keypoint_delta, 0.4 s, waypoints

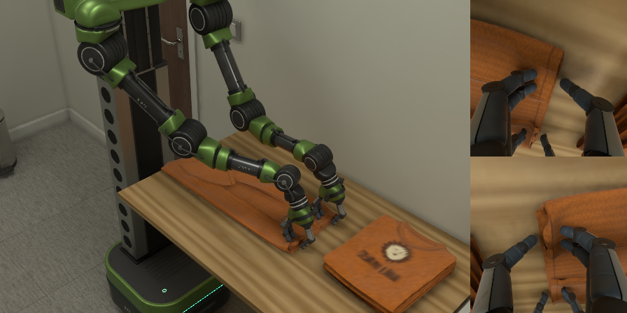R 202 1305 1367, -4 100 4, -71 -6 70, 35, tips 0 -27 145, 12 25 146, -12 25 146. L 316 1305 1481, -5 100 3, 80 6 -59, 34, tips 0 26 146, 12 -25 146, -12 -25 147. Base. Camera 2109, 0 58 82, 100 0 0

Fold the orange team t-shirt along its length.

R500507497502501500496499506t500499500i500500500m500500500 L501507500494501504502500499t500501500i500501500m500500500 B500500500
